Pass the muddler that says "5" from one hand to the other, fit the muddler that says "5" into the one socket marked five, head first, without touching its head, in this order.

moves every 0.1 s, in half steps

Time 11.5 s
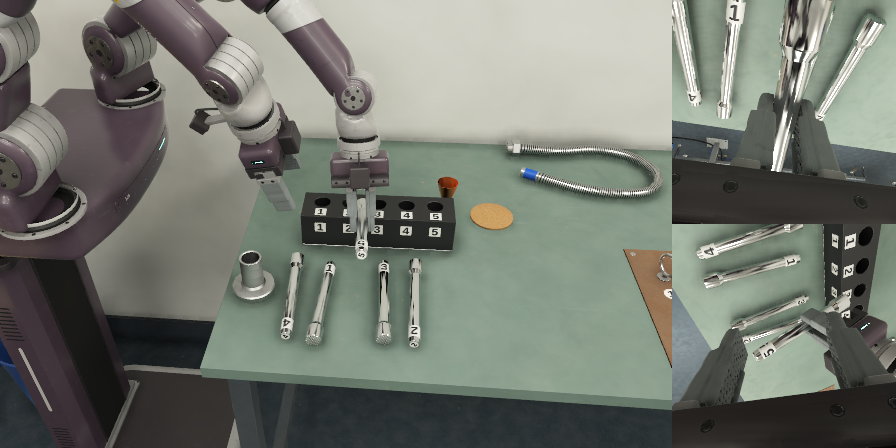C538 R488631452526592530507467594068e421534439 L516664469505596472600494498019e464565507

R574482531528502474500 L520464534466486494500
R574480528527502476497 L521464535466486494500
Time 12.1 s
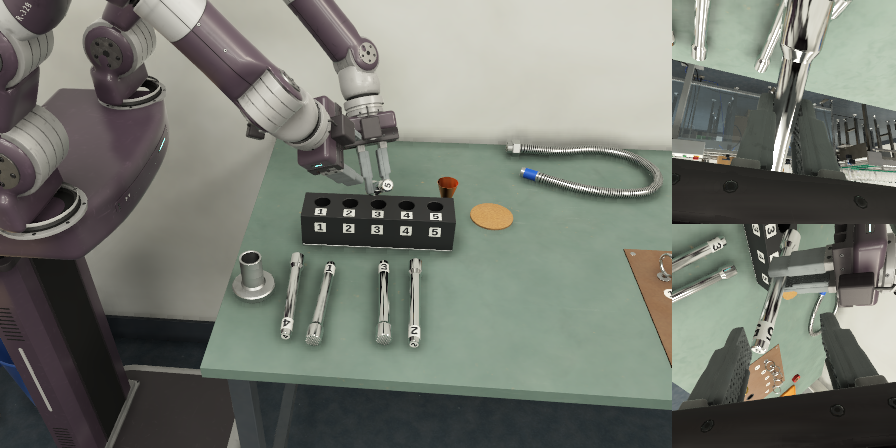C538 R513626462547569554496440580060e432541436 L523652480518577438598490516019e463561524

R544486515520502483500 L516468527472490497500
R530488510513500487500 L510478518480492497500
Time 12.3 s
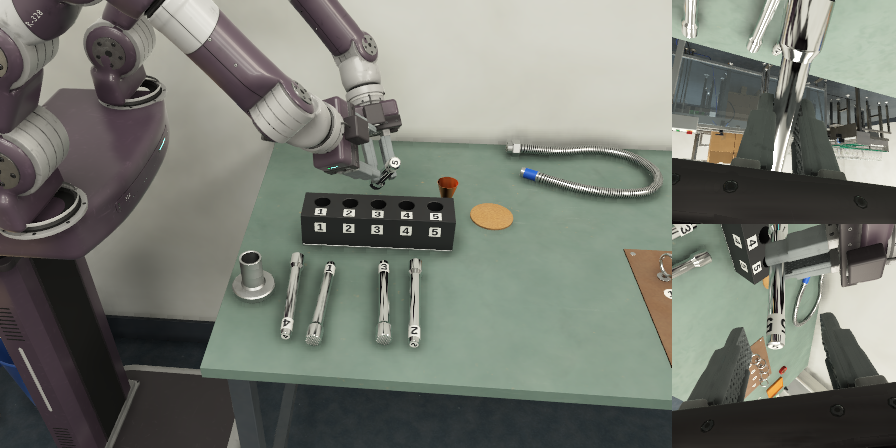C538 R518624464551562559493434575060e436544436 L525649483521569431597492521019e463561528

R516490507507500493500 L504486513489496497500
R503496503
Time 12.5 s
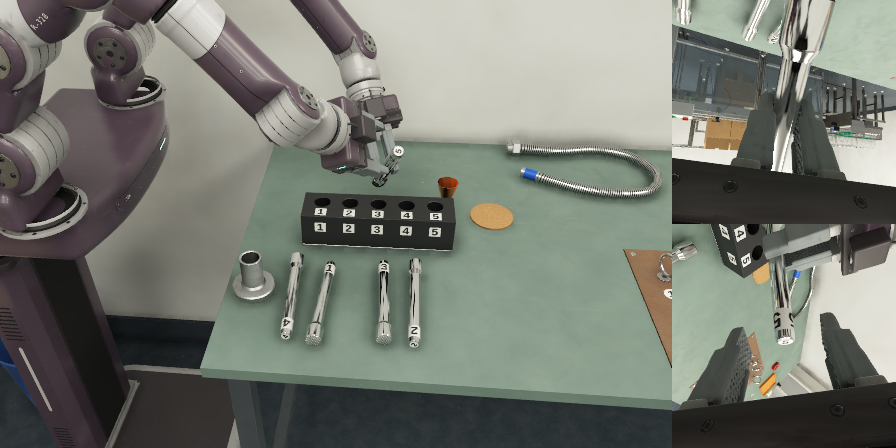C538 R521623465553559561491433573060e437545436 L526648485523566428597491523019e463562530

L499496501
R499498499501500499500
